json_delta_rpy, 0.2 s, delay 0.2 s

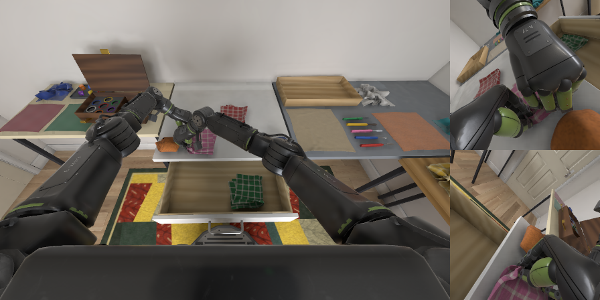R 510 180 797, 16 1 -99, 0 100 1, 0, tips 13 38 125, 21 51 126, 3 50 126, -13 47 121, -27 49 109. L 595 181 796, -6 -4 -100, -1 100 -4, 0, tips 15 -39 125, 22 -52 126, 4 -50 125, -13 -47 122, -28 -49 109. Base. Head 0 55. Camera 94 1 1363, 57 0 -82, 0 -100 0

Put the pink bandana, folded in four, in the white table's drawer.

{"right": {"position": {"x": 0.8, "y": -1.8, "z": 8.9}}, "left": {"position": {"x": 0.1, "y": -0.5, "z": 10.2}, "rotation": {"roll": 0.1, "pitch": 0.0, "yaw": 0.0}}}
